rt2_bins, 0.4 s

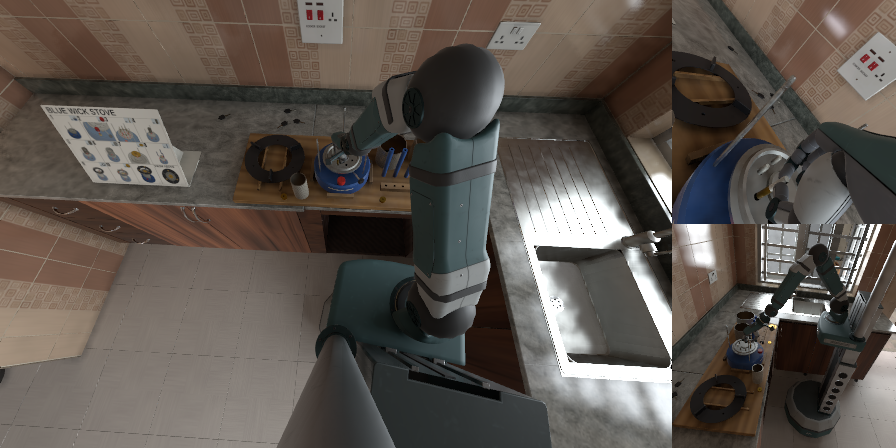R 535 287 169, 5 3 -100, 87 49 6, 0, tips 17 35 106, 19 54 108, 6 44 68. Base. Head 12 67. Camera -3 185 831, 38 8 -92, 20 -98 0

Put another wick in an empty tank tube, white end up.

0 129 128 116 128 128 128 255 128 128 128 128 128 128 128 128 128 128 128 128 128 128
